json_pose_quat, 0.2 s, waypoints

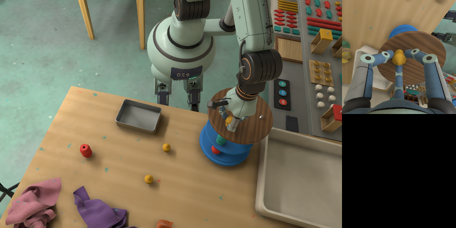R 462 54 283, 0 0 -100, -92 40 0, 28, tips 0 -22 147, 20 11 146, -19 11 146. Base. Camera 828 -226 962, -51 12 -85, 13 99 6
{"arm": {"position": [0.462, 0.054, 0.283], "rotation": [0.002, 0.547, -0.837, -0.002], "gripper": 0.028, "thumb": [0.000, -0.022, 0.147], "index": [0.020, 0.011, 0.146], "middle": [-0.019, 0.011, 0.146]}, "base": [0.000, 0.000, 0.000]}

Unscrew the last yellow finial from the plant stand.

{"arm": {"rotation": [0.001, 0.484, -0.875, -0.002], "gripper": 0.035, "thumb": [0.000, -0.026, 0.147], "index": [0.023, 0.013, 0.146], "middle": [-0.023, 0.013, 0.146]}}
